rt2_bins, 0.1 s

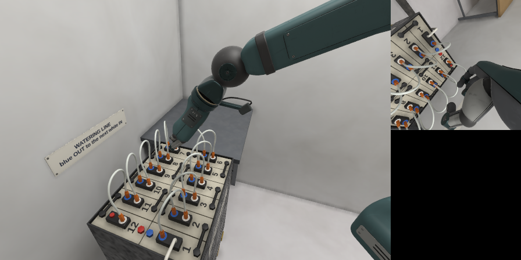R 386 551 1187, 73 10 -68, -52 72 -45, 24, tips 16 20 106, 16 74 108, 6 43 75. Base. Camera -50 584 1479, 83 -13 -54, -16 -99 -1

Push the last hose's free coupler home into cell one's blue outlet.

0 128 128 128 128 128 128 191 128 128 128 128 128 128 128 128 128 128 128 128
